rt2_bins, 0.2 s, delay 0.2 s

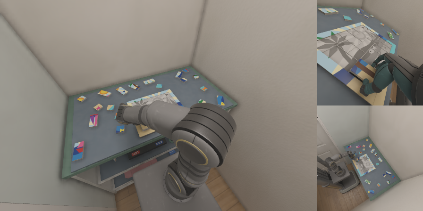R 379 52 40, 28 15 -95, 4 -99 -15, 24, tips 13 14 91, 13 64 92, 5 38 53. Base. Camera 11 126 583, 61 -28 -74, -41 -91 0

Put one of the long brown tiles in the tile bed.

0 128 127 122 128 128 126 226 128 128 128 128 128 128 128 128 128 128 128 128
